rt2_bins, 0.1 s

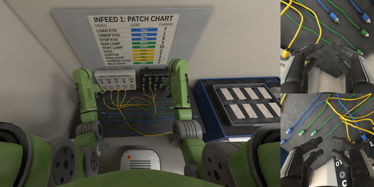R 506 -187 165, 0 1 -100, 60 80 1, 19, tips 18 -18 147, 18 17 147, -18 18 147, -18 -18 147. L 506 319 101, 0 0 -100, -61 79 0, 19, tips 19 17 147, 18 -18 146, -18 -18 146, -18 18 147. Base. Head 0 57. Camera 104 1 795, 54 0 -84, 0 -100 0

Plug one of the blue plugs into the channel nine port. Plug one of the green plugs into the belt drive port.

0 120 113 123 128 129 108 217 128 128 128 128 128 128 128 128 128 128 128 128 121 132 126 128 129 146 217 128 128 128 128 128 128 128 128 128 128 128 128 128 128 128 128 128
